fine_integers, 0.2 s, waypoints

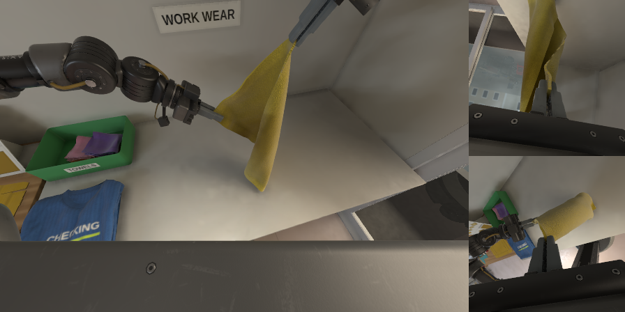R 468 -118 554, 13 46 -88, -4 -88 -47, 3. L 480 46 351, 5 -83 -56, 100 6 0, 4. Base. Head 0 56. Camera 122 0 669, 56 0 -83, 0 -100 0
46762,-11846,55438,-26488,1009,-1592,312,47965,4628,35107,15667,16744,-8401,373,0,0,0,-12,9766

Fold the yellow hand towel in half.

46406,-11837,55331,-26643,-1039,-1839,557,47077,6186,36252,15991,17205,-7914,536,0,0,1,-4,9763
